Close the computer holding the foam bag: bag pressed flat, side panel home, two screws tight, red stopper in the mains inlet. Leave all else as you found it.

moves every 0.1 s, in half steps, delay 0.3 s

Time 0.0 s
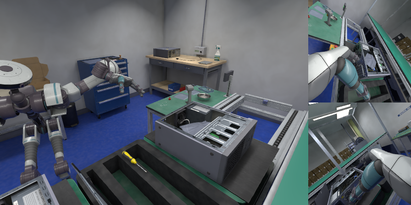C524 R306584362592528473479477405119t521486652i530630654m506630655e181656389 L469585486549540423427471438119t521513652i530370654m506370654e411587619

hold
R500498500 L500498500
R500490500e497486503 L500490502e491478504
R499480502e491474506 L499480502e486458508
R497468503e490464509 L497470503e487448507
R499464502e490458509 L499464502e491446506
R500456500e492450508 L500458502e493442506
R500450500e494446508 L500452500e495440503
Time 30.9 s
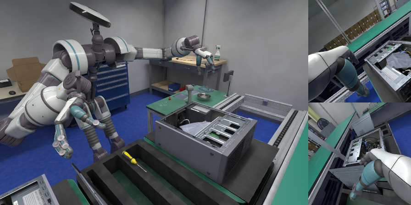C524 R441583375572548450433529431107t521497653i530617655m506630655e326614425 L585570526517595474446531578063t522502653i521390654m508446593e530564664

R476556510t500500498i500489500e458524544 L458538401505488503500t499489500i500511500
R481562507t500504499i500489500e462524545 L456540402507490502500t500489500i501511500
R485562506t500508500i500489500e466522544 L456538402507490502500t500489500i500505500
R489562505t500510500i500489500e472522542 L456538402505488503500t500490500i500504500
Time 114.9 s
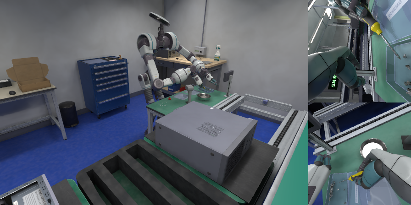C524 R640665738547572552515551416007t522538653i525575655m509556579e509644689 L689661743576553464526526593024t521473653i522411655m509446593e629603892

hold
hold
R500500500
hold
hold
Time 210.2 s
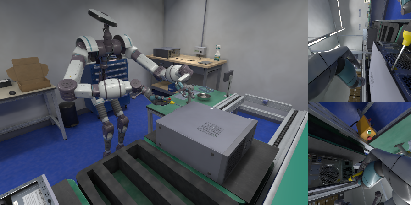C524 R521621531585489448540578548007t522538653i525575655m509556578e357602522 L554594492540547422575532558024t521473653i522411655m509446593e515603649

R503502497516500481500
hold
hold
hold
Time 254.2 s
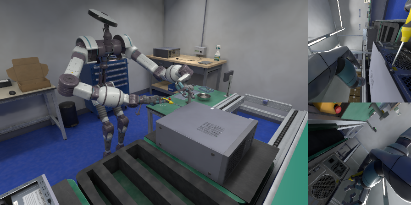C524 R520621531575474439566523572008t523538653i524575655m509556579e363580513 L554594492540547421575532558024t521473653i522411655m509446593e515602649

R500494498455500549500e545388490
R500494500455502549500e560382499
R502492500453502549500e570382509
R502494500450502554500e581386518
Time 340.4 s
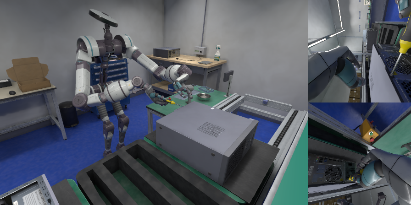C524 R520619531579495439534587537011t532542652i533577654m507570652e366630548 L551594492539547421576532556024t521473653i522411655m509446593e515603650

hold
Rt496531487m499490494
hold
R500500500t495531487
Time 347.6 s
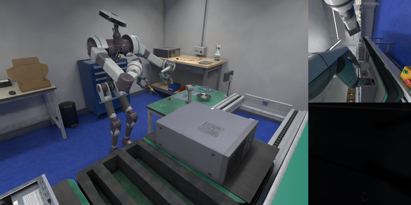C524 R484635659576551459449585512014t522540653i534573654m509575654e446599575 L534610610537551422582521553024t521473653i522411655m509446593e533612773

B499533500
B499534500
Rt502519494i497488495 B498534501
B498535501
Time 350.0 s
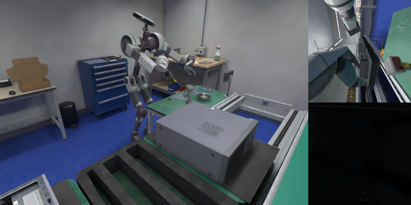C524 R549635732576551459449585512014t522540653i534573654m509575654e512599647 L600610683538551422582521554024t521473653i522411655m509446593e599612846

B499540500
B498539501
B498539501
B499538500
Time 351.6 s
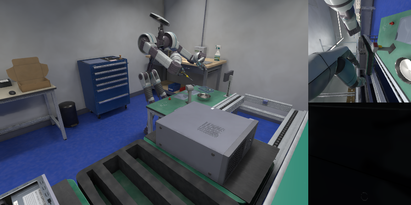C524 R590635778576551460449585512014t522540653i534573654m509575654e554599693 L641610729538551423582521554024t521473653i522411655m509446593e639612892

B499523500
B500521500
B500520501
B499518501
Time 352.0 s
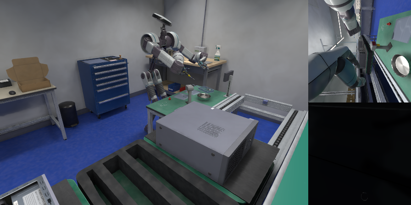C524 R597635786576551460449585512014t522540653i534573654m509575654e560599700 L648610736538551423582521554024t521473653i522411655m509446593e646612900

B499516500
B500514500
B500513500
B499512500
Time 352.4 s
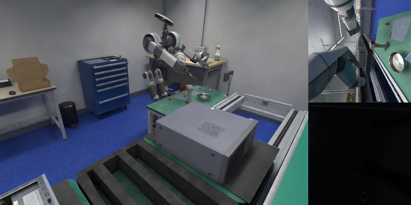C524 R603635791576551460449585512014t522540653i534573654m509575654e566599706 L653610742538551423581521554024t521473653i522411655m509446593e651612906

B499510500
B500508500
B500505500
B500504500
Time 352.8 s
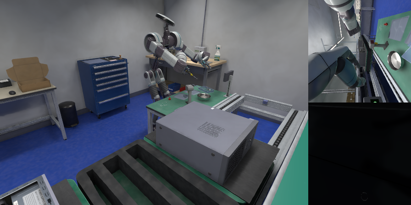C524 R606635795576551460449585512014t522540653i534573654m509575654e569599710 L657610746538551423581521554024t521473653i522411655m509446593e655612909

hold
L500500500
hold
hold
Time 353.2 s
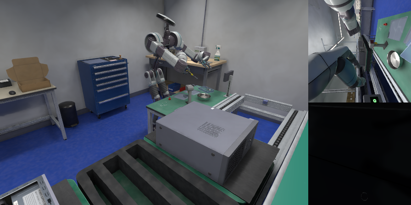C524 R607635796576551460449585512014t522540653i534573654m509575654e570599711 L658610747538551423581521554024t521473653i522411655m509446593e656612911

R506504499502502500500e501492496 L501520496
R514512498504504499500e504482491 L502542493
R522518496508508498500e507470488 L504566491
R524520498510510498500e509462485 L505578488500502500500
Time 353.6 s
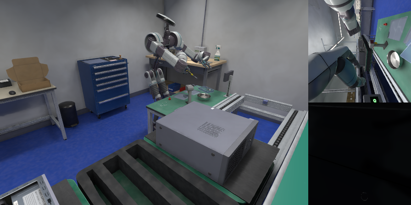C524 R607635796576551460449585513014t522540653i534573654m509575654e570598711 L658611747538551423581521554024t521473653i522411655m509446593e655613911

R526522497510508498500e509460485 L507586486
R526522497510508499500e499480488 L505586486
R528522495510508499500 L503588487
R528522495510510498500 L505586486500502500500
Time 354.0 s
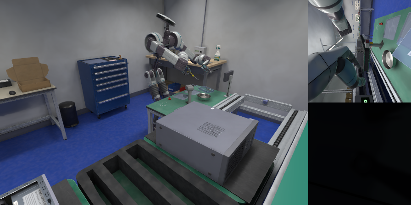C524 R612639796574552458452585520014t522540653i534573654m509575654e572591709 L659627745537551422582521553024t521473653i522411655m509446593e652618910

R528522495510510498500 L505586486
R526522495510508498500 L507584488
R522518496510506498500 L505572488
R516516498508506498500 L502558491
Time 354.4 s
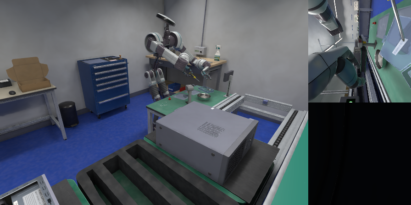C524 R618644795572554456455584530014t522540653i534573654m509575654e570593707 L660645742536551422583522552024t521473653i522411655m509446593e646626907

R512510499 L500540494
R508508500502502500500 L501530498
L502516500
R502502500
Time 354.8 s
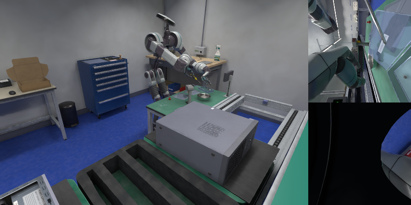C524 R622648794570556455457583536014t522540653i534573654m509575654e568596707 L661658740536550422583522552024t521473653i522411655m509446593e642631904

hold
hold
hold
hold
hold
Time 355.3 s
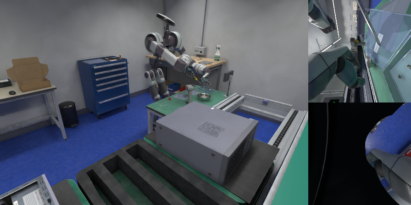C524 R623648794570556455457583536014t522540653i534573654m509575654e568596707 L661660740536551422582521552024t521473653i522411655m509446593e641632904

Re507486496
Re519458493
R500498502e529434493
R500498502502500500500e534424495 L500500500
Re532424496
Re531424500 L500502500500502500500
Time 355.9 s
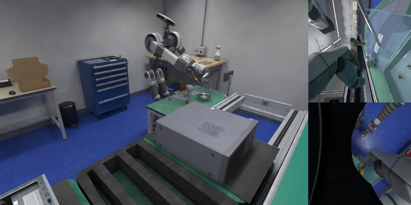C524 R623648794570555455458583536014t522540653i534573654m509575654e571588706 L661660739536551422582521552024t521473653i522411655m509446593e641632904

Re533422506
R500500500e531424508
Re528426513 L500500500
Re529420517
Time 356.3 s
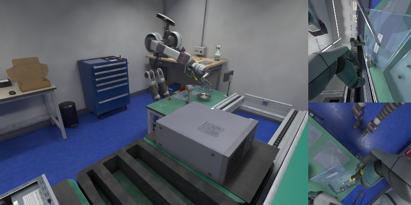C524 R623648794571555455458583537014t522540653i534573654m509575654e578572706 L661660739536550421583521552024t521473653i522411655m509446593e641632903

Re528420520
Re524432521
hold
hold
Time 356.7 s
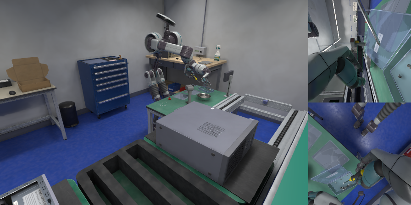C524 R623648794570555455458583537014t522540653i534573654m509575654e585556710 L661660739536551422583521552024t521473653i522411655m509446593e641633903

hold
hold
hold
R500506492500498500500e489510488
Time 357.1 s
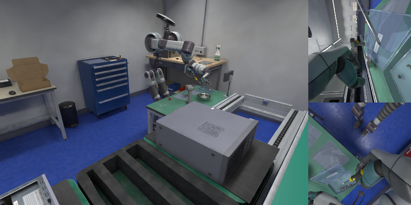C524 R623648794570556456458583537014t522540653i534573654m509575654e586551711 L661660740536551422583521552024t521473653i522411655m509446593e641633903

R502514483502496501500e475526475
R501522473502494501500e463538460
R501528465504492501500e458534459
R506530467504494501500e464524466
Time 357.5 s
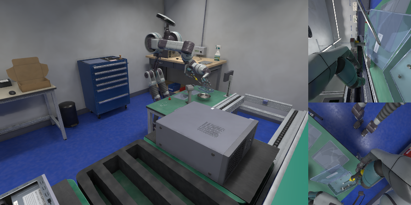C524 R623649793570556456457583537014t522540653i534573654m509575654e584553708 L661660740536550421583521552024t521473653i522411655m509446593e641632903

R510532475502496501500e466534474
R510532483e473546482
R510526489500498500500e479544489
R509520494
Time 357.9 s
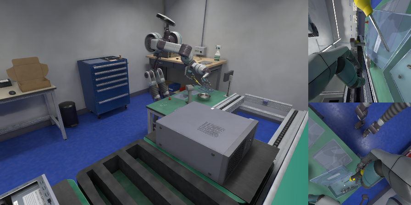C524 R624655787571558461455581537014t522540653i534573654m509575654e576561701 L661660739536551422583521552024t521473653i522411655m509446593e641632903

R505512497
R502506500
hold
R500500500
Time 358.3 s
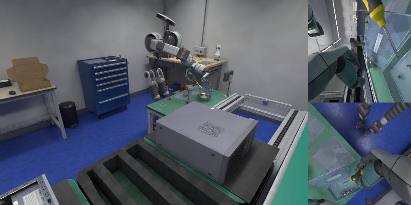C524 R626660785572558462454581537014t522540653i534573654m509575654e573567700 L661660739536551422583521552024t521473653i522411655m509446593e641632903

hold
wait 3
R504506499
R508512498
R508514498
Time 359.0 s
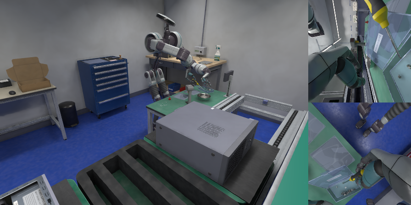C524 R626661785572558462454581537014t522540653i534573654m509575654e573567700 L661660739536551422583521552024t521473653i522411655m509446593e641632903

R507514496
hold
hold
hold
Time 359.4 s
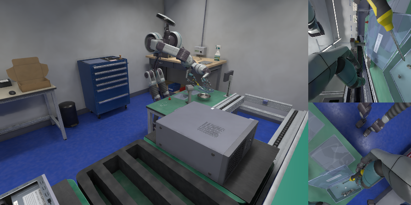C524 R628663784572558462454581537014t522540653i534573654m509575654e573568700 L661660739536551422583521552024t521473653i522411655m509446593e641632903

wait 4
R502502500
R504504501
R504504499
R503502497
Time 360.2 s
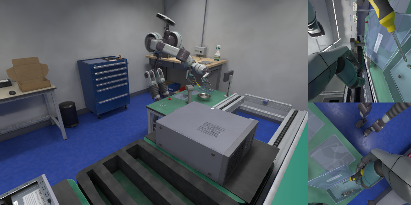C524 R628664784572558462454581537014t522540653i534573654m509575654e573569700 L661660739536551422583521552024t521473653i522411655m509446593e641632903

R503502497
R503504497
R504504499
R505502497
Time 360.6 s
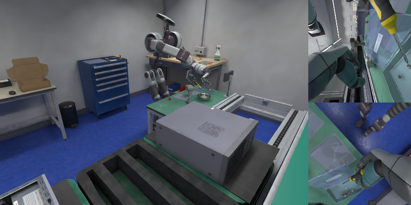C524 R629665784572558462454581537014t522540653i534573654m509575654e573569700 L661660739536551422583521552024t521473653i522411655m509446593e641632903

R503502497
R503502497
hold
hold
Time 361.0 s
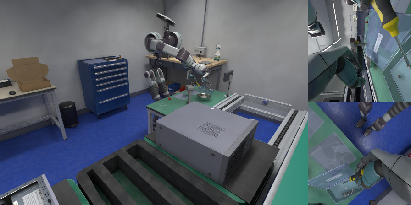C524 R630665783572558462454581537014t522540653i534573654m509575654e573569700 L661660739536551422583521552024t521473653i522411655m509446593e641632903

R497498503
R493494506
R491492506
R491492506
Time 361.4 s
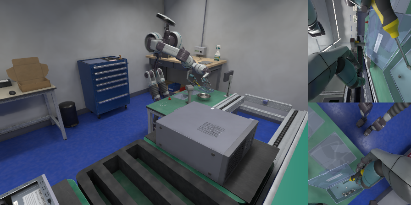C524 R630666783572558462454581537014t522540653i534573654m509575654e573569700 L661660739536551422583521552024t521473653i522411655m509446593e641632903

hold
hold
hold
hold
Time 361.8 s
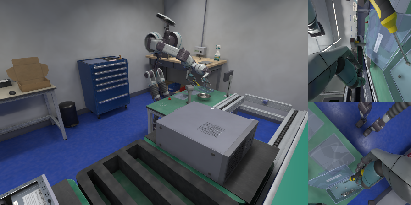C524 R628664784572558462454581537014t522540653i534573654m509575654e573569700 L661660739536551422583521552024t521473653i522411655m509446593e641632903

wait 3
R493478504 L500484502
R488452509 L500468502
R483426513 L501450504
R479412516 L500442506
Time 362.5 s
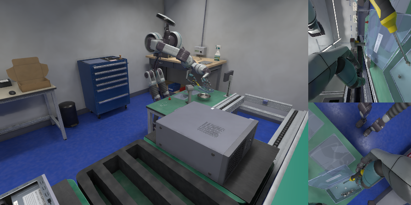C524 R627663785572558462454581537014t522540653i534573654m509575654e573568700 L661659740536551422583522552024t521473653i522411655m509446593e641632904

R479402516498500500500 L500434506
R483400513496498501500 L500434506
R483402498494498501500 L500434506
R484406479494498501500 L501434506
